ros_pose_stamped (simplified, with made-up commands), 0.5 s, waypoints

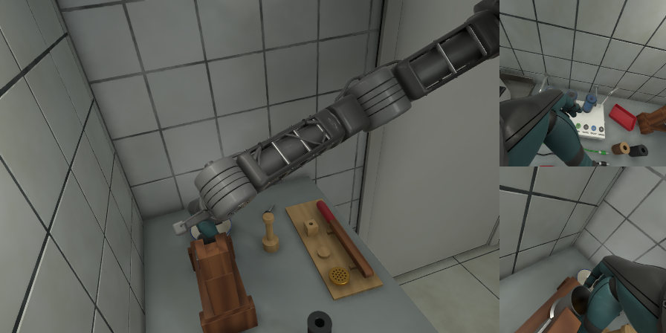R 707 -270 170, 0 0 -100, 25 -97 0, 30, tips 15 16 124, 15 76 125, 7 45 63, -10 43 56. L 526 249 382, -10 -67 -74, -88 -29 38, 96, tips 15 12 123, 21 -106 124, 4 -106 125, -13 -107 122. Base. Camera 713 205 648, -19 -81 -55, -95 29 -10
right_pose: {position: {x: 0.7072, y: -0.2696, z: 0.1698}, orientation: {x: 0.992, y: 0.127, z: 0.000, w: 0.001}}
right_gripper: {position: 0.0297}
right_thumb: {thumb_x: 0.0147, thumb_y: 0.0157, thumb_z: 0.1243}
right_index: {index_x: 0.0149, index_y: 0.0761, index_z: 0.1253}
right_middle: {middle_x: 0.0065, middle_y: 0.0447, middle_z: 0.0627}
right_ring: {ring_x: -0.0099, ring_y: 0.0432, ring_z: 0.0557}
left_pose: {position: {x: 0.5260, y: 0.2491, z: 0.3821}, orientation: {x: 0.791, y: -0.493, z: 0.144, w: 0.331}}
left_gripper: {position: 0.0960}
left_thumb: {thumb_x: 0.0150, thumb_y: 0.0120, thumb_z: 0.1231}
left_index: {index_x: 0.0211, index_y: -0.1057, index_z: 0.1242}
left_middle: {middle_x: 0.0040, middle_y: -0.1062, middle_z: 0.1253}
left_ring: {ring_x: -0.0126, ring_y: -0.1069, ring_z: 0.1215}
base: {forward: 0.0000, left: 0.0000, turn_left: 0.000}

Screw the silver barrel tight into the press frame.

right_pose: {position: {x: 0.7087, y: -0.2692, z: 0.1688}, orientation: {x: 0.942, y: 0.335, z: 0.000, w: 0.002}}
right_gripper: {position: 0.0374}
right_thumb: {thumb_x: 0.0144, thumb_y: 0.0093, thumb_z: 0.1243}
right_index: {index_x: 0.0150, index_y: 0.0824, index_z: 0.1255}
right_middle: {middle_x: 0.0065, middle_y: 0.0447, middle_z: 0.0637}
right_ring: {ring_x: -0.0099, ring_y: 0.0433, ring_z: 0.0557}
left_pose: {position: {x: 0.5261, y: 0.2493, z: 0.3823}, orientation: {x: 0.792, y: -0.493, z: 0.144, w: 0.331}}
base: {forward: 0.0000, left: 0.0001, turn_left: 0.000}
